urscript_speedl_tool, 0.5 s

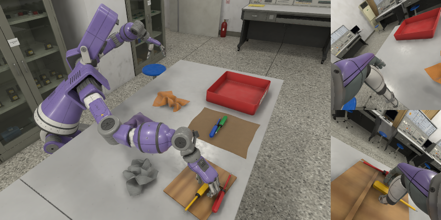R 128 716 489, 0 100 0, 75 0 -66, 41, tips 15 19 124, 21 75 125, 4 75 125, -12 75 121. L -84 541 1377, 0 100 0, -94 0 -35, 96, tips 15 12 123, 21 -106 124, 4 -106 125, -12 -107 122. Base. Camera 1543, -2 59 81, 100 4 0

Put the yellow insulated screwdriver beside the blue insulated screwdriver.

speedl(in_tool([0.000, -0.003, 0.001, 0.00, 0.00, 0.00]), a=5) # right
rq_move(240) # right
set_thumb([0.001, 0.026, -0.005]) # right
set_index([-0.001, -0.022, -0.003]) # right
set_middle([0.000, -0.017, -0.002]) # right
set_ring([0.000, -0.023, 0.000]) # right
speedl(in_tool([0.000, 0.000, 0.000, 0.00, 0.00, 0.00]), a=5) # left
rq_move(0) # left
set_thumb([0.000, 0.000, 0.000]) # left
set_index([0.000, 0.000, 0.000]) # left
set_middle([0.000, 0.000, 0.000]) # left
set_ring([0.000, 0.000, 0.000]) # left
set_base([0.000, 0.000, 0.000])
